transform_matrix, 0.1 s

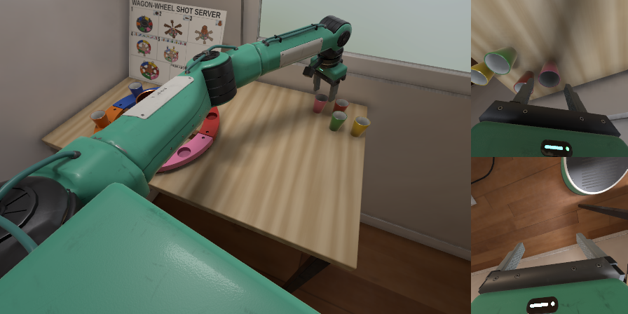R 337 -471 968, 0 0 -100, 0 100 0, 110. L 841 118 877, 22 -13 -97, 50 87 0, 64. Base. Head 32 50. Camera 119 38 1318, 54 33 -77, 52 -85 0
right matrix: -1.000 0.000 -0.002 0.337 0.000 1.000 0.002 -0.471 0.002 0.002 -1.000 0.968; gripper: 0.110
left matrix: -0.837 0.501 0.218 0.841 0.485 0.865 -0.128 0.118 -0.253 -0.002 -0.968 0.877; gripper: 0.064
base: 0.000 0.000 0.000
head: 0.550 0.879

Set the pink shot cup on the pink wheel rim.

right matrix: -1.000 0.000 -0.002 0.337 0.000 1.000 0.001 -0.470 0.002 0.001 -1.000 0.967
left matrix: -0.837 0.501 0.219 0.841 0.485 0.865 -0.128 0.118 -0.253 -0.001 -0.967 0.859
